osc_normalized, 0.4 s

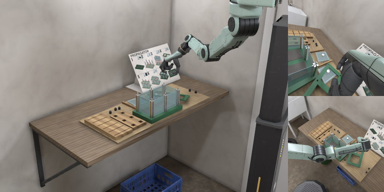R 642 -401 1052, -4 16 -99, 96 29 1, 20, tips 22 29 129, 23 84 130, 8 52 90, -13 49 80. Base. Camera -345 1640 1913, 46 -79 -41, -86 -50 0

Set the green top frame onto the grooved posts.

[0.020, -0.047, -0.096, 0.036, 0.023, -0.136, 0.65, 0.000, 0.000, 0.000, 0.000, 0.000, 0.000, 0.000, 0.000, 0.000, 0.000, 0.000, 0.000, 0.000, 0.000, 0.000]
